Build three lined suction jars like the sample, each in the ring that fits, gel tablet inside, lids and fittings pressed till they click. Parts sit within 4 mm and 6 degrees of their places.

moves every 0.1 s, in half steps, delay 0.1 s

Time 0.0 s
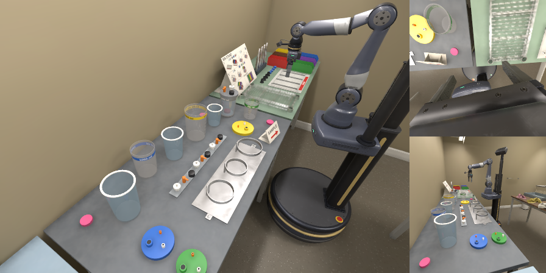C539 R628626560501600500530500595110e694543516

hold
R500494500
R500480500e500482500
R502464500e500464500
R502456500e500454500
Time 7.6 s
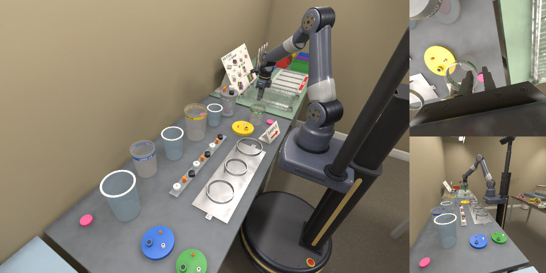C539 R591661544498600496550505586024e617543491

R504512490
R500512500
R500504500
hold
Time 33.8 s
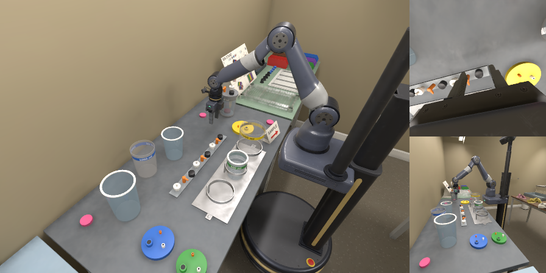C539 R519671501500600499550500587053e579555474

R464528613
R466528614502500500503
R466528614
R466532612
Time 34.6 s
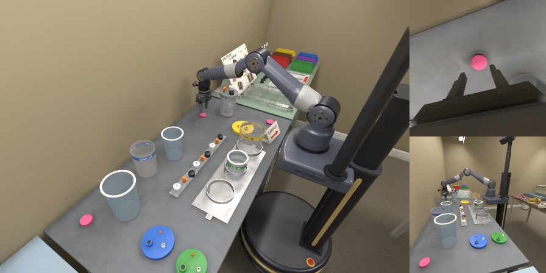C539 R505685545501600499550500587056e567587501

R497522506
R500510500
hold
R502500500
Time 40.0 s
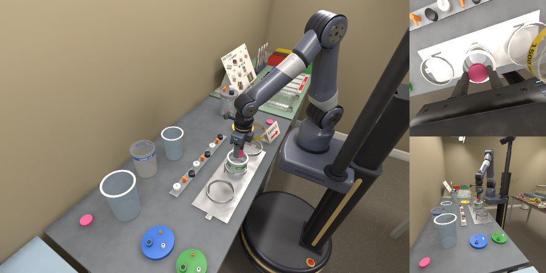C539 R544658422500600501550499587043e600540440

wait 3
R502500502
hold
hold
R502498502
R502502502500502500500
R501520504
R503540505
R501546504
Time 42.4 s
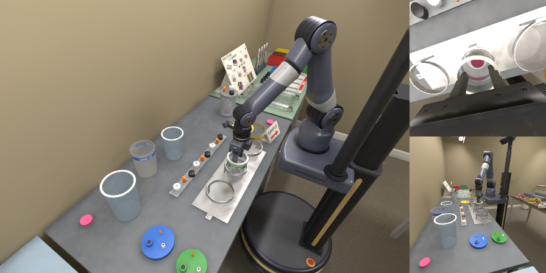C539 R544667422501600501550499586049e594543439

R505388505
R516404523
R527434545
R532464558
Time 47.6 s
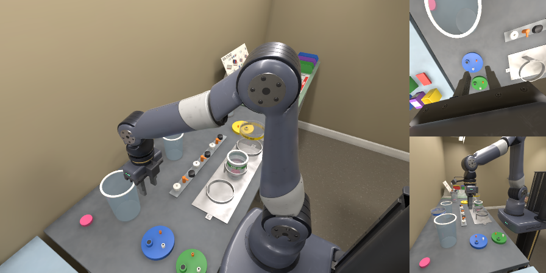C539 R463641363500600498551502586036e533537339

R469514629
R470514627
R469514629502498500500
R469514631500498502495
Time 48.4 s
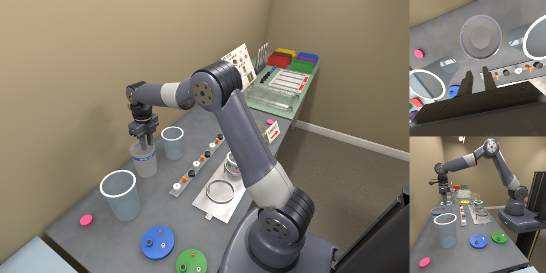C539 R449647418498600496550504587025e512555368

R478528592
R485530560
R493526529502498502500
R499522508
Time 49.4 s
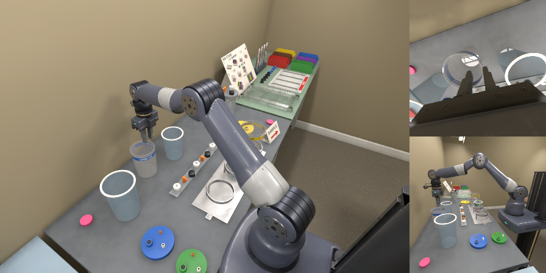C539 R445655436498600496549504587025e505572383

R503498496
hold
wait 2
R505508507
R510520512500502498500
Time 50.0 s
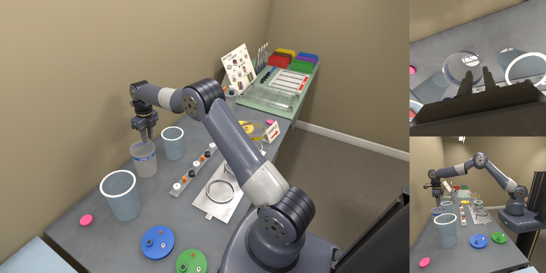C539 R445655436498600496549504587025e505572382

R510534510
R506540503500500500500
R502536500
R500526498
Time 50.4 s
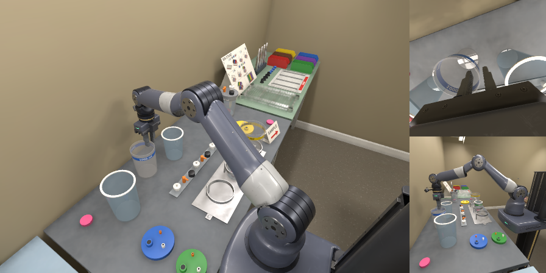C539 R446663438499600496550504587025e504575384

hold
R502502498
hold
R502498500500500500475
hold
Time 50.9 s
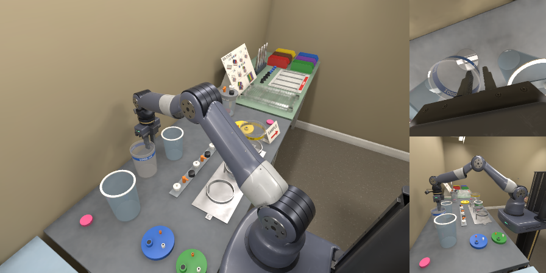C539 R446666438499600496550504587025e504576385

hold
hold
hold
hold
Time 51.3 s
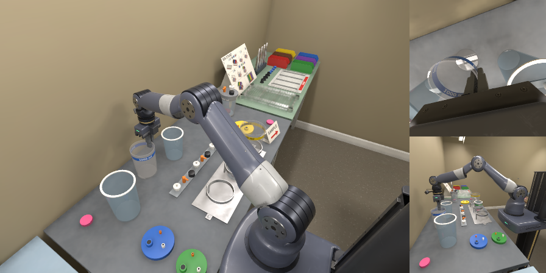C539 R446665438499600496550504587004e504576385

hold
hold
R509472495
R522444490
R549430476
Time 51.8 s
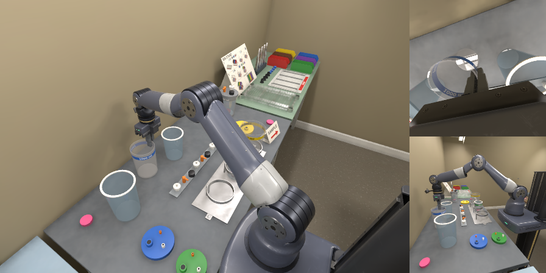C539 R447662437499600496550504587004e504575385

R577434465
R593442455
R602452453
R604462451
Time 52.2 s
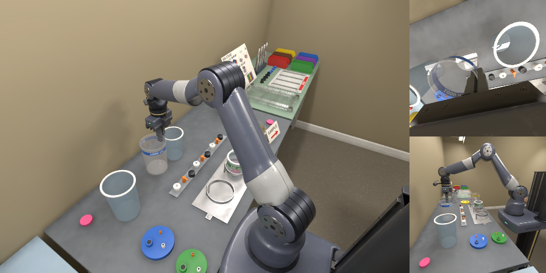C539 R464649429498600496550504587004e516558377

R606466450
R609470448
R609474448
R608478450
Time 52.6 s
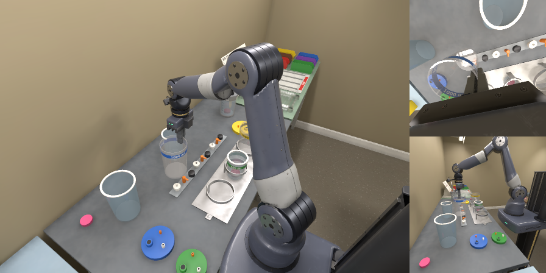C539 R487642418498600496550504587004e532544365

R608480450
R610482450
R608484450
R608490450
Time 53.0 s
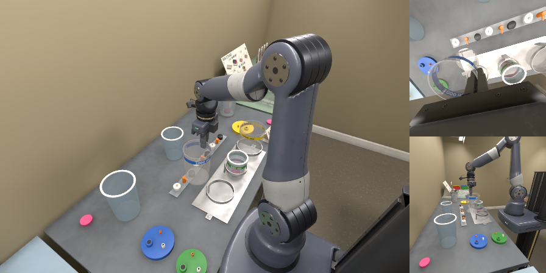C539 R510639407498600496550504587004e547536351

R599498454
R577512465
R548526478
R522528492
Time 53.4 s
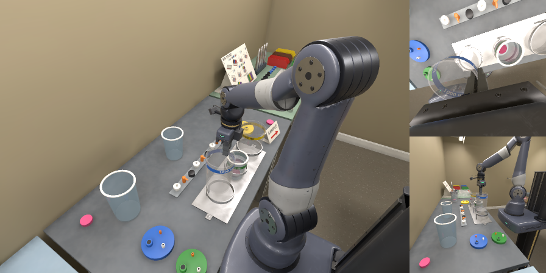C539 R529640398498600496550504587004e556533338

R506522499
hold
R500502500
hold
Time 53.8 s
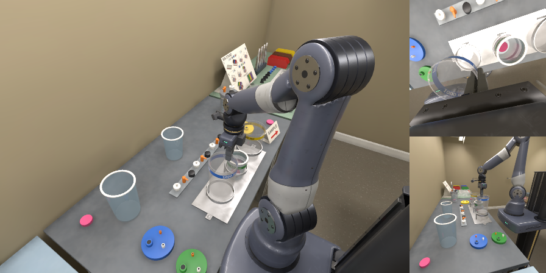C539 R530644398499600496550504587004e556533339

hold
hold
hold
R500500502
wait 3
R500532502
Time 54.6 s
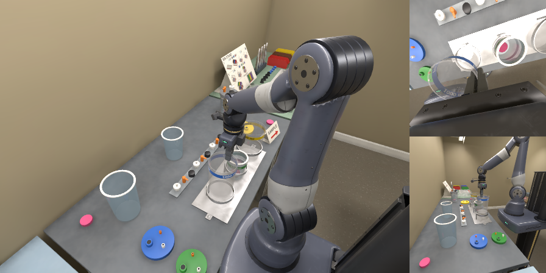C539 R530644398499600496550504587004e556533340

R502566502
R502580502
R502578500
R500554498
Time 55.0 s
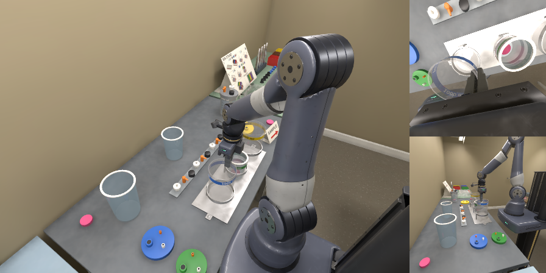C539 R530656398499600496550504587004e552535349

R500528498500500500514
R500510498
hold
hold
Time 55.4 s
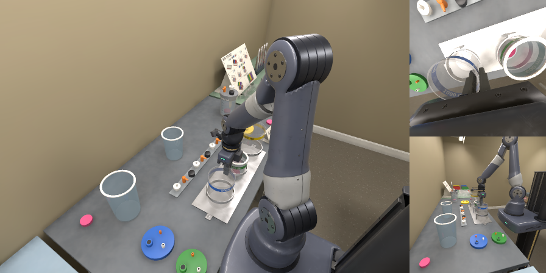C539 R530664398499600496550504587014e549536356

hold
hold
R500468500
R500436500
R499428494500496500500
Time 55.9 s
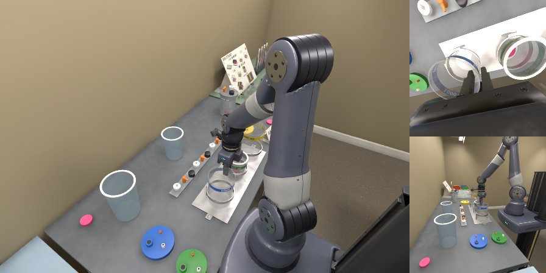C539 R530662398499600496550504587018e550536353

R494440487500488500503
R487468471500474500500
R478492453500458500503
R469504436500442498500
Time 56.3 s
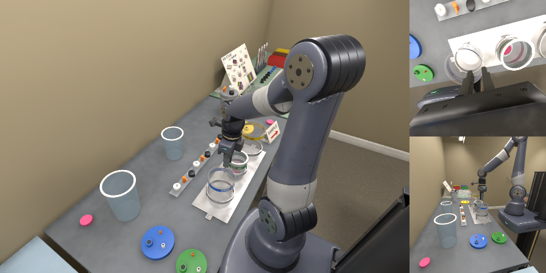C539 R529650395499600496541504591021e555533341

R460502424500430500504
R459500420500424500500
R461500420502426500500
R466502429502434502500
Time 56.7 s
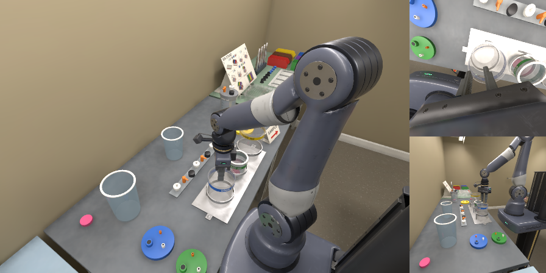C539 R521650380502600497492503600028e557533334

R470506440500444502503
R468518440498442502500
R463532431498436502500
R458542424500430502500
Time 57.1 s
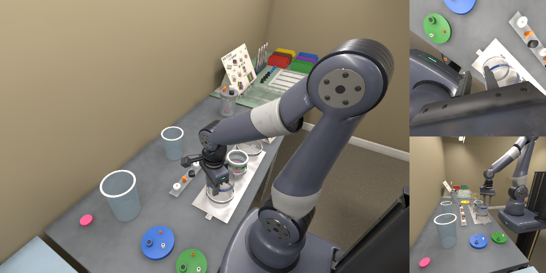C539 R514652365502600499448502585031e559532331

R458548417500426502503
R458550416500424502500
R458550417500424502500
R458552416499422504500
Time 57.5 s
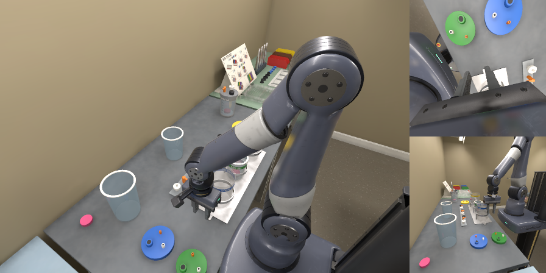C539 R505662348502600500411502546034e549533334

R458554417497422504503
R458556416498424502500
R461556422498430502500
R468554438498444502500
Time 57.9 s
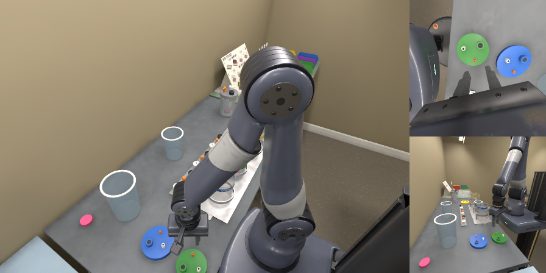C539 R496673331501600501401501490037e530537330

R479548460498462502500
R489536482498480502500
R497526493
R502514500
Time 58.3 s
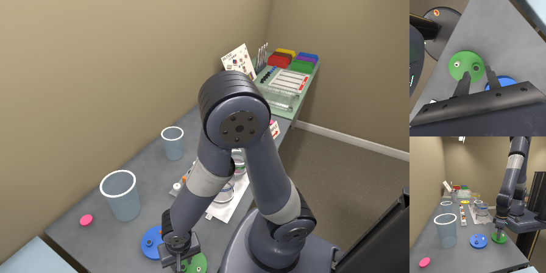C539 R491683321501600500409501460037e516544324

hold
hold
hold
R506508503
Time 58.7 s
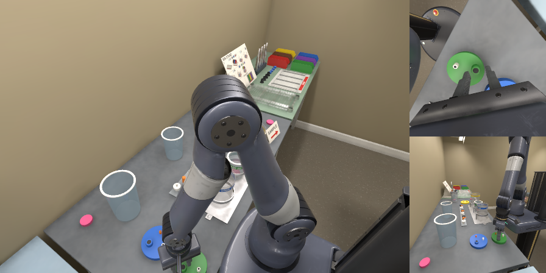C539 R491685321500600500409500459037e514545324

R511520504
R510530504
R504532503502500500500
R502522500
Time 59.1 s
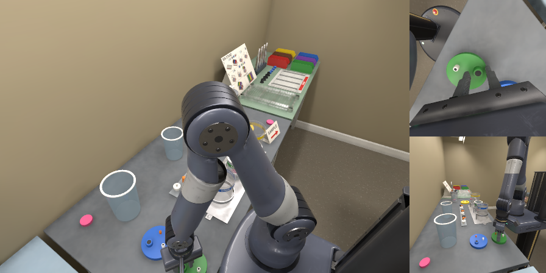C539 R493690321500600500409500460037e510548324

hold
R502500500500500500475
hold
hold
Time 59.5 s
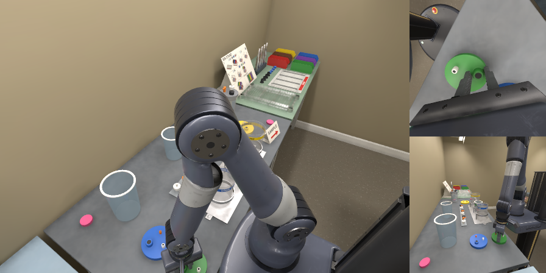C539 R493692321501600501409501459027e507550323

hold
hold
hold
R508472514500510500500
R513440529498522500500
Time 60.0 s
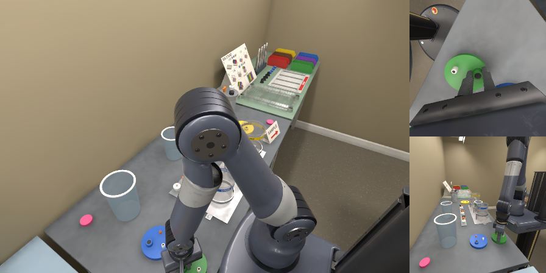C539 R493692321501600501409501459022e507550323

R526420551498538500500
R537414569500554500500
R544414583502566500500
R547416589502570500500
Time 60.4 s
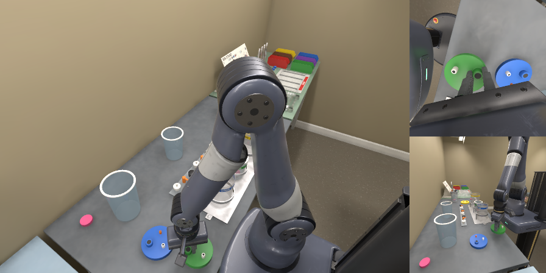C539 R497676331500600500401500486022e527538331

R547420591500572498500
R549422592500574498500
R549422594502574498500
R547428589502570498500
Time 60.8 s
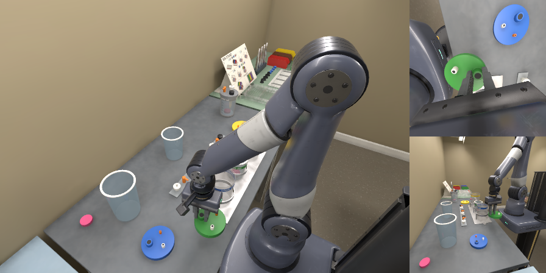C539 R507659350500600499408500539022e555533332

R539446578502562498500
R535464569500554498500
R538482576500558498500
R543494589500568498500
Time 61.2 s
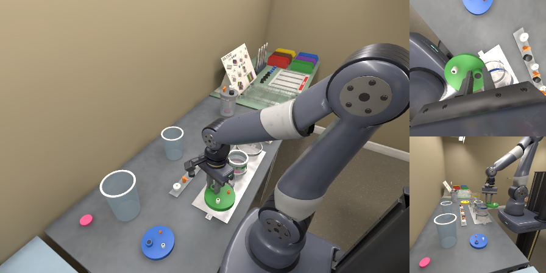C539 R516647367500600499436500577022e565533326

R548500598500576498500
R550502600502578498500
R552502600502578498500
R552500600500580498500
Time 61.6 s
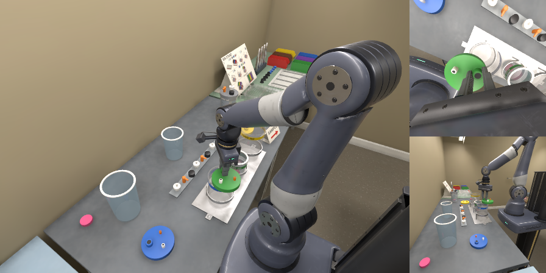C539 R526646386499600499485501599022e559532331

R552500600500580498500
R552500598500578498500
R549502592500574498500
R544504585500568498500
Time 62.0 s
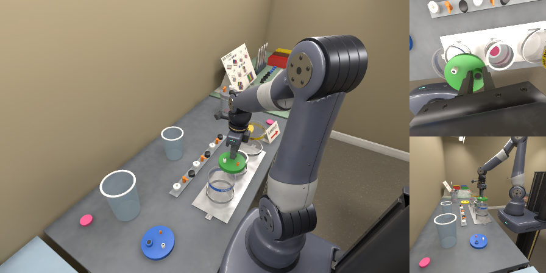C539 R537646406500600499542501591022e555534345

R539516580500562498500
R538528576502560498500
R530542560502548500500
R520546538500530500500
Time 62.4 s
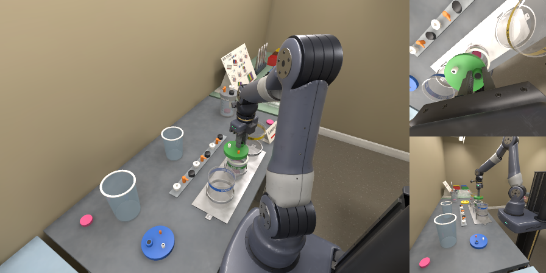C539 R546649424500600499580500560022e555537360

R509538518500514500500
R503524505
R500514498
hold
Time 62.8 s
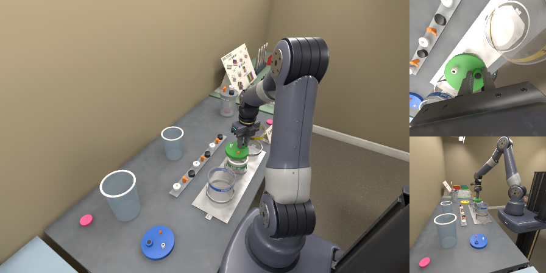C539 R548657429500600499588500548022e555541368

hold
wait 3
R501500496
R501500492500500502500
R502500488
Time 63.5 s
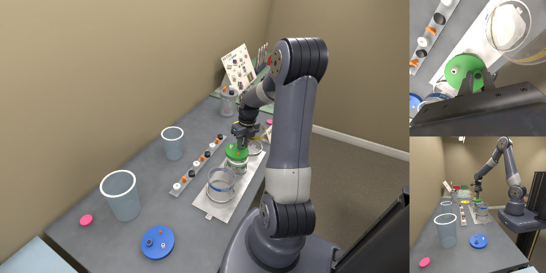C539 R548658428500600499587500549022e555541369

R504502489
R504502489
R502502490
R502500490
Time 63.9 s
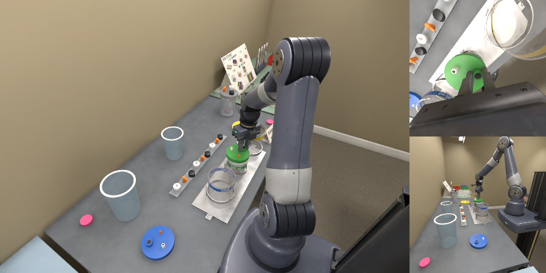C539 R549659426499600499587501549022e556540367

R502502490
R503504492
R501508496
R500510500
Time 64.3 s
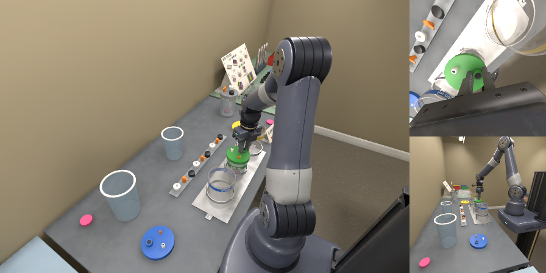C539 R549659425499600499587501549022e556540367

R500512500
R500510500
R500510500
R500510500
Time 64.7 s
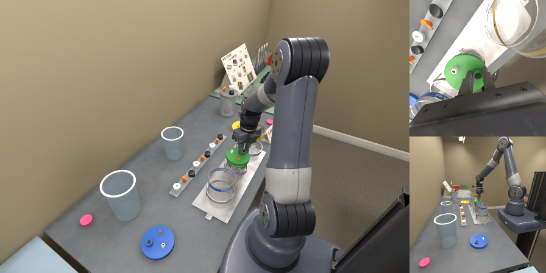C539 R549662425499600499587501549022e556541368

R500512498
R500514498
R500518500
R500520500
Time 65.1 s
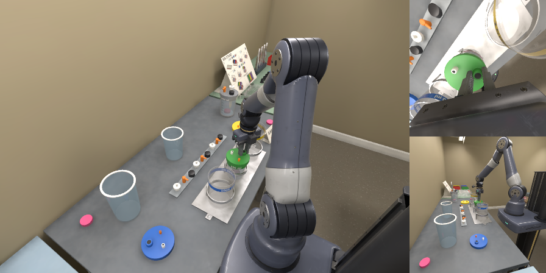C539 R549663425499600499587501549022e555541369

R500500500
hold
hold
hold
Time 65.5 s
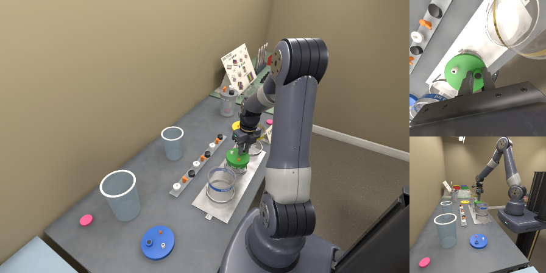C539 R549663425499600499587501549022e556541369

hold
hold
R500500498500500500510
hold
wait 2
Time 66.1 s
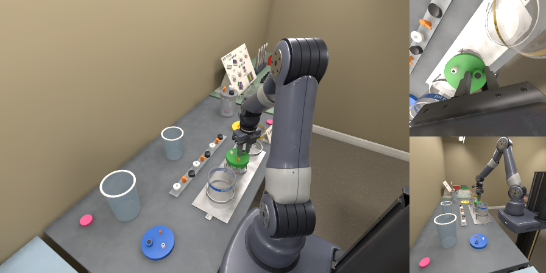C539 R549663425500600499587501549032e555541369

R500496500
R498472500
R492446501
R463442512500500500503
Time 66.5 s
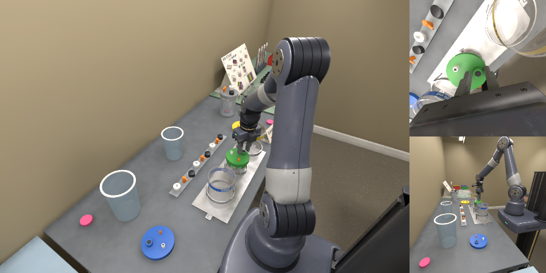C539 R549659425500600499587501549032e556540367

R430454526500500500507
R402472536
R385484541500500500504
R379494544
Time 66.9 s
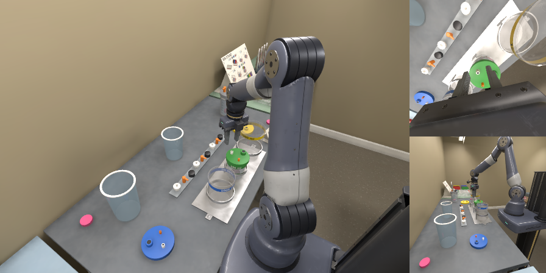C539 R533650431500600499587500549043e551540365

R376498545500498502504
R381500544
R376500545502500502504
R379500544
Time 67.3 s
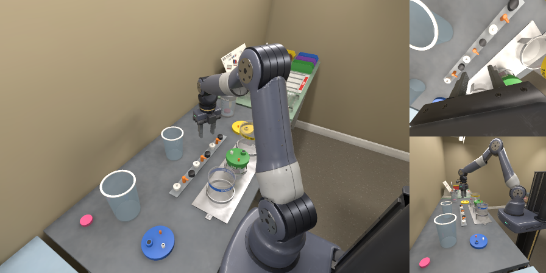C539 R506650441500600499587500549051e539546375

R379500544500498500504
R383504543
R387510541
R411518533502500502500
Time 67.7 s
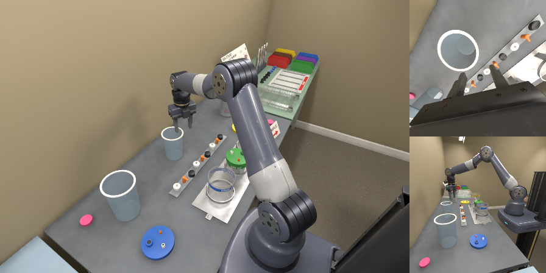C539 R480650451501600499587500550055e525558384

R444524521
R472524509
R491520503
R500512500
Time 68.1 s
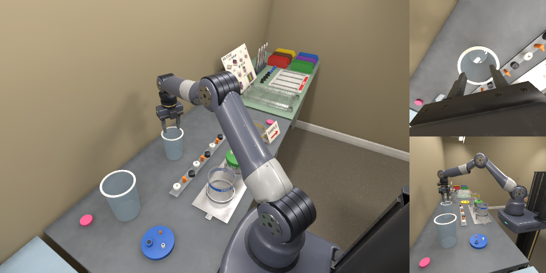C539 R468655455500600500587500550055e516570390

hold
hold
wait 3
R504496499
hold
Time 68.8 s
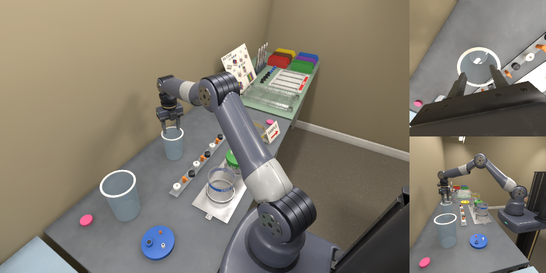C539 R468657455500600500587500550055e516570390

hold
hold
R504508499
R506518501500500498500
R506528501
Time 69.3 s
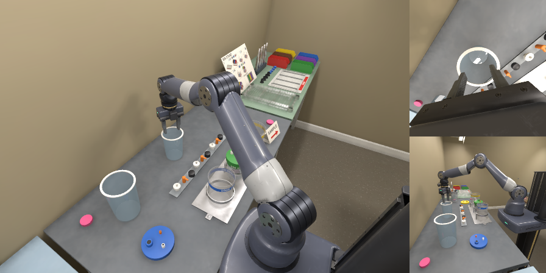C539 R469657455500600500587500550055e516570390

R502532500500500500517
R502520498
R502506498
hold
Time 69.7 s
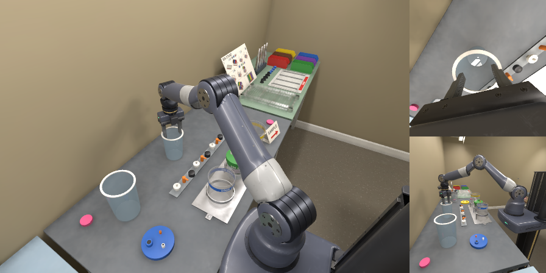C539 R469663455501600500587499550068e515572392

hold
hold
R505470493
R515440482
R534422459
